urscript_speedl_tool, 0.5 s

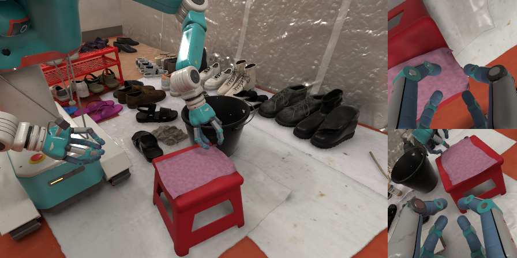R -263 402 499, 78 52 34, -34 81 -47, 25, tips 0 -19 123, 19 0 123, 0 19 124, -19 0 123. L 53 472 621, 38 89 -23, 69 -11 72, 46, tips 0 30 123, 29 0 123, 0 -29 123, -29 0 123. Camera 740, -1 56 83, 100 2 0

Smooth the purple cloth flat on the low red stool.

speedl(in_tool([0.000, 0.000, 0.000, 0.00, 0.00, 0.00]), a=5) # right
rq_move(206) # right
set_thumb([0.000, 0.000, 0.000]) # right
set_index([0.000, 0.000, 0.000]) # right
set_middle([0.000, 0.000, 0.000]) # right
set_ring([0.000, 0.000, 0.000]) # right
speedl(in_tool([-0.011, -0.001, 0.026, 0.39, 0.41, 0.32]), a=5) # left
rq_move(162) # left
set_thumb([0.000, 0.000, 0.000]) # left
set_index([0.000, 0.000, 0.000]) # left
set_middle([0.000, 0.000, 0.000]) # left
set_ring([0.000, 0.000, 0.000]) # left
